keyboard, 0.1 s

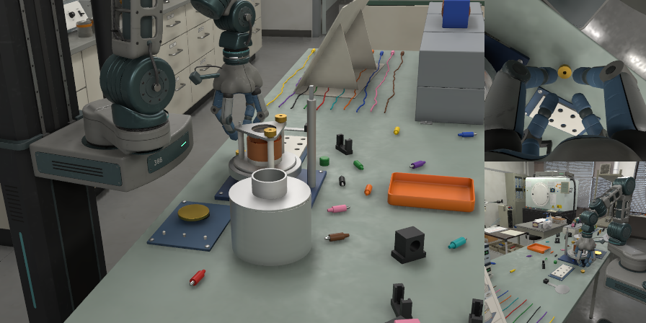R -26 499 1389, 1 100 0, 48 0 88, 36, tips 0 -28 157, 27 0 157, 0 27 157, -27 0 158. Base. Camera 567, -2 39 92, 100 4 0

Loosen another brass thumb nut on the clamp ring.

> d3 r21 s4 e6
